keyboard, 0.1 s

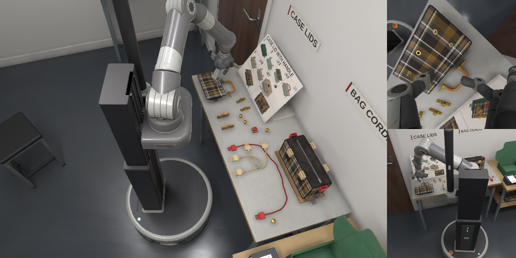R 160 1267 1197, -1 100 0, 63 0 78, 56, tips 0 -50 175, 30 124 157, 0 30 160, -30 121 160. Base. Camera 2164, -1 84 54, 100 1 0

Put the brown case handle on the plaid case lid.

> d4 f1 w3 q3 x20 thumb 0 4 -5
